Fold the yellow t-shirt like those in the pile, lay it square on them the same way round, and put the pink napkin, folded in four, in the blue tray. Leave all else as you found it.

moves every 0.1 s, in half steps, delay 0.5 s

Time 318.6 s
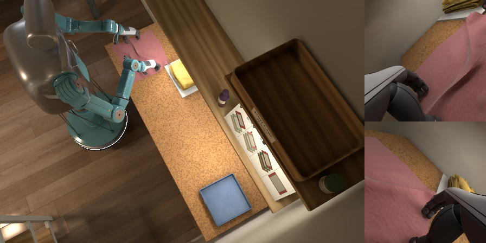C573 R453920464501600501588499547051t515513624i521579626m504579625e409885383 L422920518501600500410501456054t515488624i521418626m504420625e329888522

Rt500503499i500501500m500499500 Lt500493499i500507499m500506500
Rt500499500i500504500m500501500 Lt499502501i500504500
Rt500498501i500503501m500500501 Lt499505502i500501501m500502501
Rm500501501 Lt499509502i500498501m500498501
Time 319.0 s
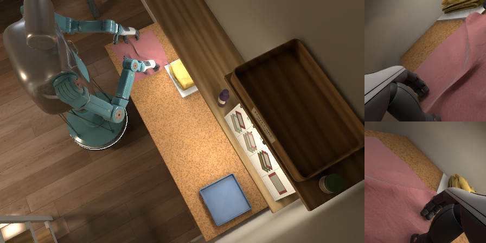C573 R452920464501600501588499547037t515521624i521571625m504575625e409885383 L421920518500600500410500456043t515482624i521425625m504424624e329888522

Lt499513502i500494501m500495501
Rt500499500 Lt499513502i500493501m500495501
Rt500498500 Li500493501m500495501
Lt500509501i500493501m500495501
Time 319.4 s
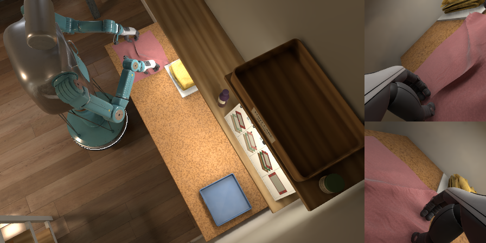C573 R452920464500600501588499547036t515521624i521571625m504573625e409885383 L422921518501600500410501456016t516464621i521433624m504431624e329888522

Lt500509501
Rm500501500 Lt500509501i500495501m500496501
Rt500501500i500498500m500499500 Lt500500501i500499500m500499500
Rt500506499i500495499m500497499 Lt500494500i500503500m500502500
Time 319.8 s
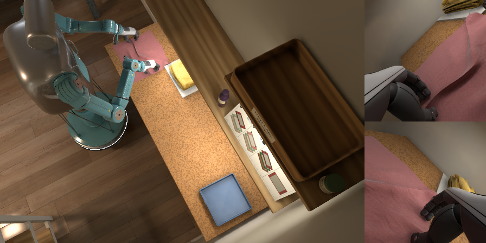C573 R453920464501600501588499547038t515521624i521573626m504574625e409885383 L422920518501600500410501456028t515473623i521431624m504429624e329888522

Rt501511498i500492498m500496499 Lt501488498i500507499m500504499
Rt501512498i500493498m500496499 Lt501487497i500508498
Rt501517497i500491498m500495499 Lt502482496i500510498m500506499
Rt501515497i500493499m500495499 Lt501489497
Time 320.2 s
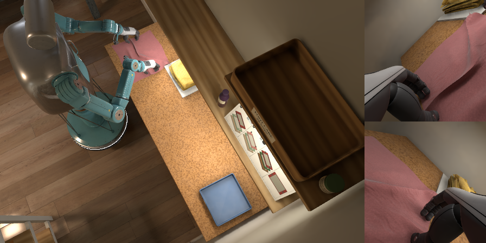C573 R453920464501600501588499547038t515520624i521573626m504573625e409885383 L422920518501600500410501456037t515478624i521427625m504426625e329888522

Lt500496499i500506499
Rt500502500i500499500m500497500 Lt499502501i500502500
Rt499496502i500501501 Lt499505503i500500501m500501501
Rt499494502i500502501m500498501 Lt499506502i500498501m500500501
